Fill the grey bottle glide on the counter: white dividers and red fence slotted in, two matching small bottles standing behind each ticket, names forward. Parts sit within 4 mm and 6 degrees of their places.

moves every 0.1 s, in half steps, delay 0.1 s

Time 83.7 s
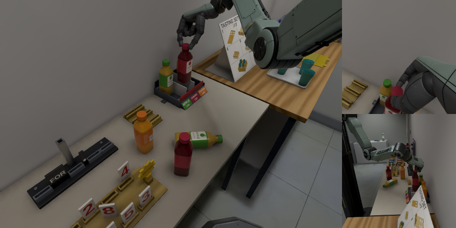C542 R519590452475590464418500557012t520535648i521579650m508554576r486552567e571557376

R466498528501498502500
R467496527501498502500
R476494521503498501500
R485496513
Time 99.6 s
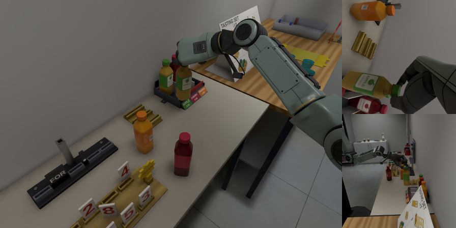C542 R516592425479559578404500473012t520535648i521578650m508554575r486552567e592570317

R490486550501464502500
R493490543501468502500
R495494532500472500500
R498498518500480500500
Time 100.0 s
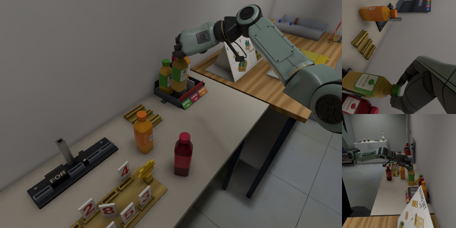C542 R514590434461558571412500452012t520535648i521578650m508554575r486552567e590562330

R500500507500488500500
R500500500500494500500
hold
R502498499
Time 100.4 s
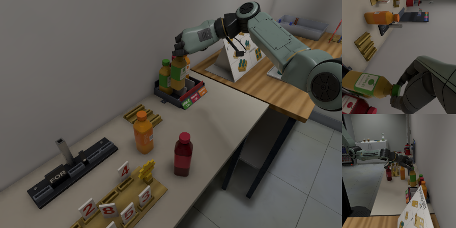C542 R513590437453558566418500442012t520535648i521578650m508554575r486552567e590557337

hold
hold
hold
R497496499499500498500
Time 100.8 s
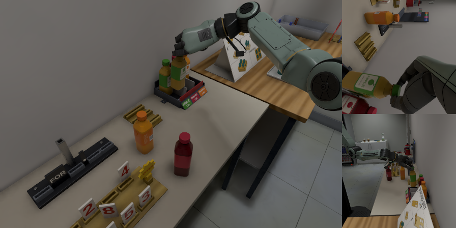C542 R513590437453558566418500442012t520535648i521578650m508554575r486552567e590557337

R494496502496502498500
R491498504493502497500
R489502505492502496500
R492508506494502495500
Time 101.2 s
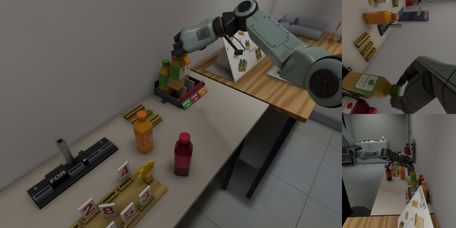C542 R512591437455561565418499443012t520535648i521578650m508554575r486552567e588555340

R493516504495502496500
R496528508
R498536511
R500542507
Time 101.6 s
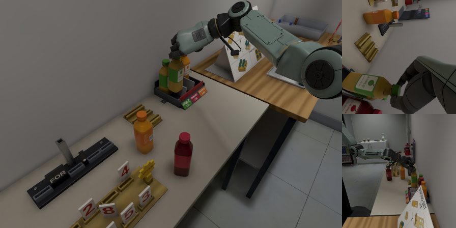C542 R510595439457564563417499444012t520535648i521578650m508554575r486552567e587552342

R501542502
R500536500497500495500
R499526498493500493500
R496514498493500493500
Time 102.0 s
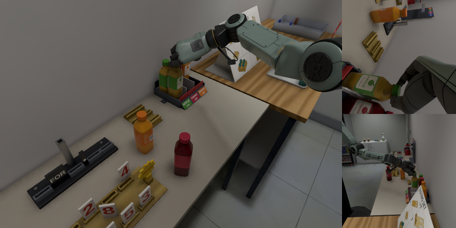C542 R510605440458566562417500444012t520535648i521578650m508554575r486552567e586550344

R499508498
R499502498498500497500
hold
hold
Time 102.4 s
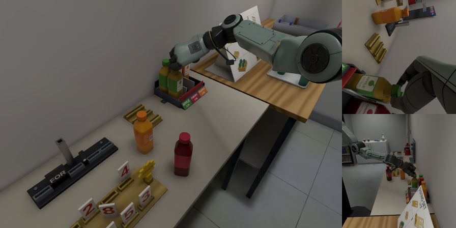C542 R509607440460569560417501444012t520535648i521578650m508554575r486552567e584547347

hold
R500500500t500515496i502484496
Rt500505499i501495499
Rt500499500i500501500
hold
Ri500501500
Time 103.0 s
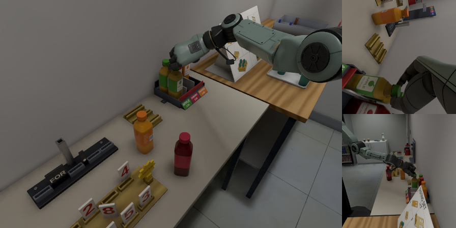C542 R510607440460569560417501444014t520533648i521580650m508554575r486552567e584547347

Rt500499500
Rt500498500i500502500
Ri500501500
Rt501499500
hold
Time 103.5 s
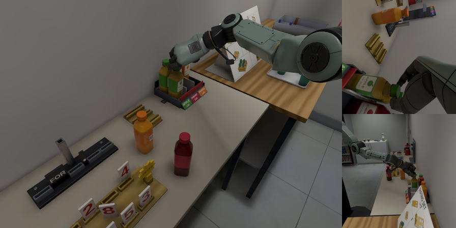C542 R510608440460570560417501444017t520531648i521581650m508554575r486552567e584547347

hold
Rt500500499
hold
Rt500501499
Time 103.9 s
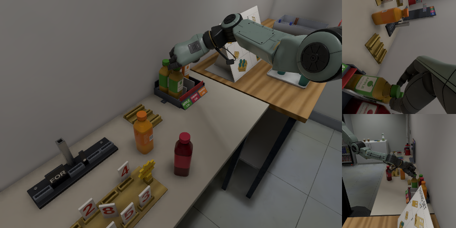C542 R510607440460570560417501444018t520530648i521581650m508554575r486552567e584547347

hold
R500498500
R500484500t500502500
R499468496497500499500
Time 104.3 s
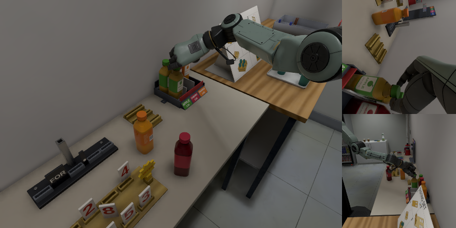C542 R510607440460570560417501444018t520530648i521581650m508554575r486552567e584547347

R502466474488502496500
R502474450477504491500t500500501i500501500m500499502r500499502
R502492431471504489500t499498501m500499507r500498506
R503508418466504489500i499502500
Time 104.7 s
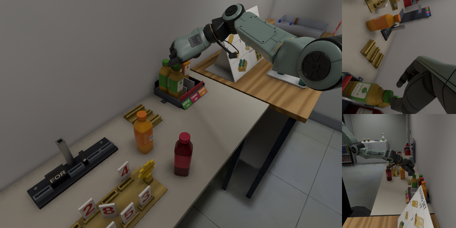C542 R510601434463576554416498445016t520532648i521581650m508554576r486552568e585550343

R503516416465504488500m500500507r500499506
R502518417465502488500t500499500m500499507r500499506
R500518415465502488500r500499506
R500518415465504488500t500499500m500499504r500499504
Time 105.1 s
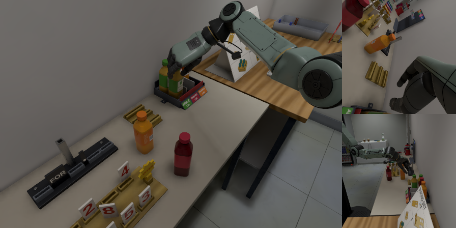C542 R511604415472590534414493449019t520530649i520583650m508553585r486550575e584556337

R502518417465504488500m499501502r500499502
R502518417466504489500
R502520417466504489500m500501501
R503520418465504488500m500500501
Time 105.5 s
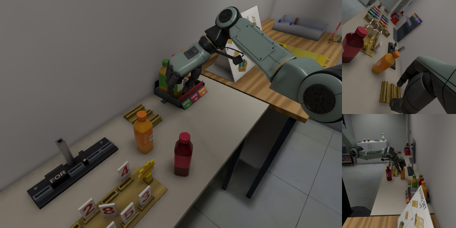C542 R512608396481598511412488454019t519529649i520583650m508552589r486548580e584560331

R502518421468502488500
R501518427469502490500
R501514444474502491500
R501510463480502492500
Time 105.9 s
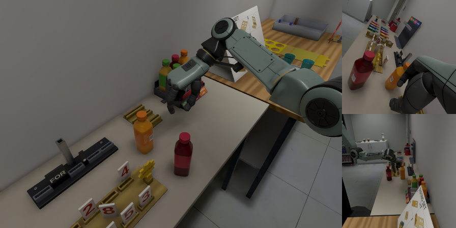C542 R512613377490599487410486460019t519529649i520583650m508552589r486548580e584563326

R500504483488502496500
hold
hold
hold
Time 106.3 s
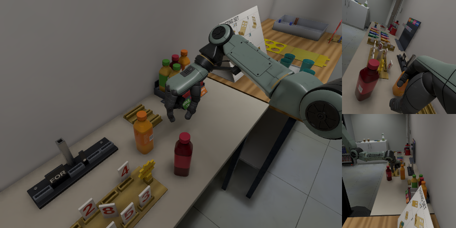C542 R513614372493597478409485462019t519529649i520583650m508552589r486548580e583563325

hold
R500490500e500490500
R500474500e500474500
R500458500e500460500
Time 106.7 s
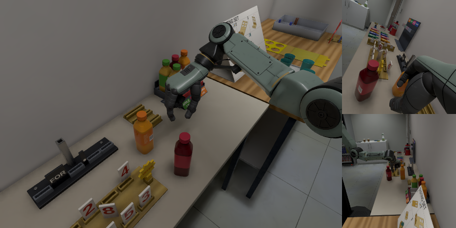C542 R513612372493597478409485462019t519529649i520583650m508552589r486548580e583562325

R502452499e500456500
R502452499e500456500
R500460500e498456501
R500474500e498464501
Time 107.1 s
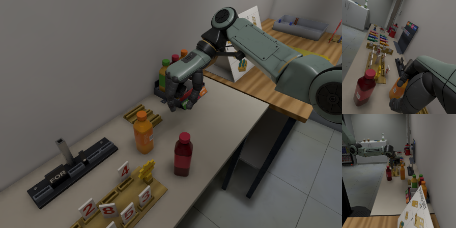C542 R513602372493597478409485462019t519529649i520583650m508552589r486548580e583553325

R500490500
hold
hold
hold
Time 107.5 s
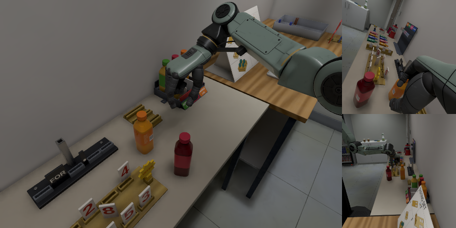C542 R513600372493597478409485462019t519529649i520583650m508552589r486548580e583549325

R500500486494500495500
R499502470489502488500
R498504451484504484500
R499506435479504480500
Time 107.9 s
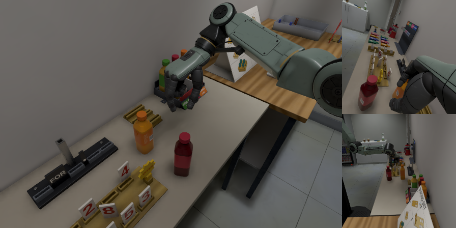C542 R513600367499596473407488464019t519529649i520583650m508552589r486548580e583549324

R499508428478504479500
R499510431481504479500
R500512450484504484500
R502514467488502489500
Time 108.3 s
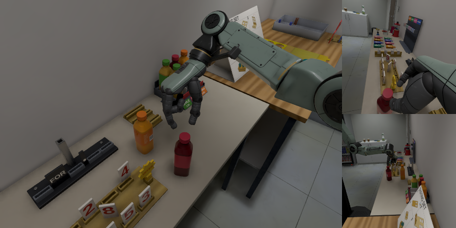C542 R513602352512590459405498468019t519529649i520583650m508552589r486548580e582552319

R502510484
R499502496499500498500
hold
hold
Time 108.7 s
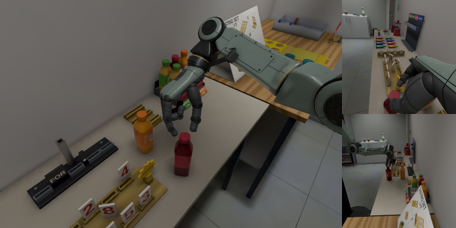C542 R514603349515588455405500469019t519529649i520583650m508552589r486548580e581552317

R501516497500496500500t500498500i500502500
R501530494498494501500t500497500i500503500
R503532493
R502526496500498500500
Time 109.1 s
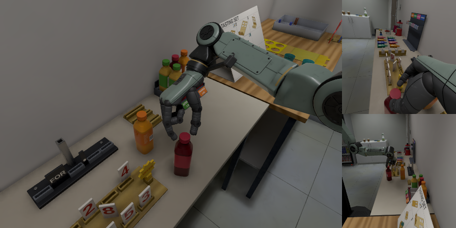C542 R514607348516588455406500466022t519527649i520585650m508552589r486548580e581552318

R502514496
hold
hold
hold
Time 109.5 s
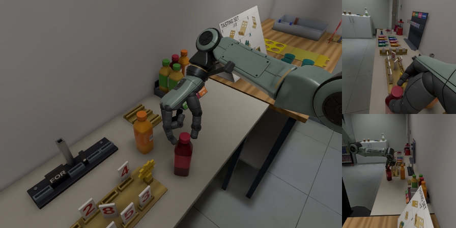C542 R514610347516588455406500465024t519526649i520586650m508552590r486548580e581552318

Rt500502500i499499500
Rt500506500i500496500
R500500500t500509500i500492500
Rt500510500i501489500
Rt500501500i500499500
Rt501506498i501495498m500500498r500500498
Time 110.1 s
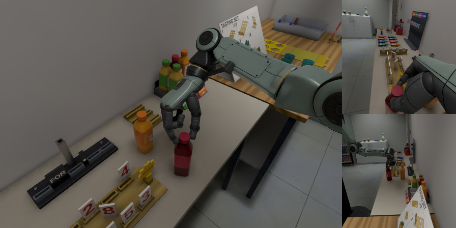C542 R514610347516588455406500466013t519533649i520580650m508552589r486548580e581552318

Rt502515495i502487495m500500496r500500496
Rt502520494i503482494
R500498500t502519494m500500496r500500496
R500486500t502521494i503481494m500500496r500500497
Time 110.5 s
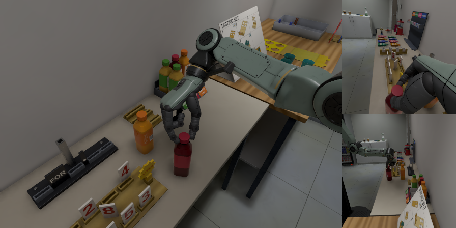C542 R514610347516588455406500466012t520534648i521578649m508552586r486548576e581552318

R501474502502502499500m500500496r500500497
R502470511500510490500m500500496r500501497
R505472518498520479500m500500496r500501497
R507480524498526475500
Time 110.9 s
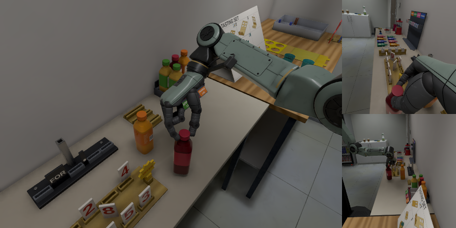C542 R515607348518588455405503469011t518535648i521578649m508553581r486549572e581552317

R511490527496526473500t504520494m500500497r500501497
R511496527496526473500
R511496527498528472500t505521494m500501498r500501498
R511494527499528474500
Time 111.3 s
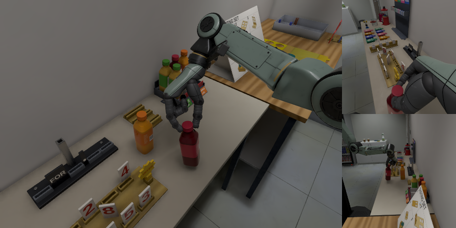C542 R517604353525582449403522487011t518535648i521578649m508553578r486550569e580551320

R511492527499526474500t506521494m500501498r500502499
R511494527498526472500
R511496527498526472500
R511496527498526472500
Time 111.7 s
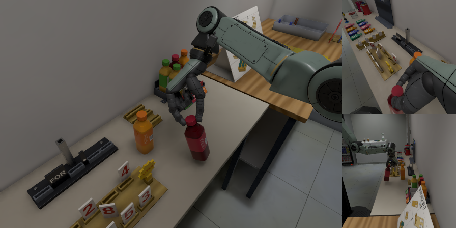C542 R519603359529576442409541507012t518535648i521579649m508554576r486552568e579549323

R512496525499526474500
R511494524499524477500
R509494520498520479500
R505496514499514484500
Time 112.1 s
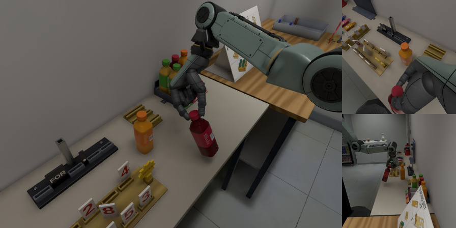C542 R522602365531568433423559524012t518535648i521579649m508554575r486552567e577545327

R502498506499508488500
hold
Rt507521494
hold
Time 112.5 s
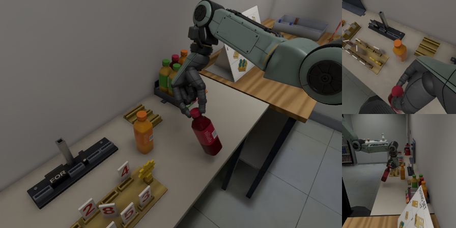C542 R523602366531566431428564528012t518535648i521579649m508554575r486552567e576545328

hold
hold
R500498500501500497500 B501500500
B507500500
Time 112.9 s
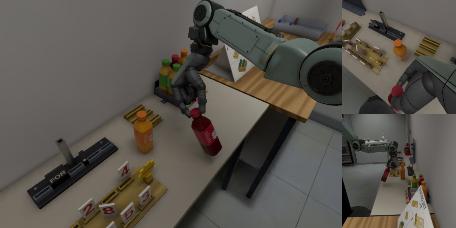C542 R523602366531566432428563528012t518535648i521579649m508554575r486552567e576545328

B519500500
B532500500
B542500501
B549500501
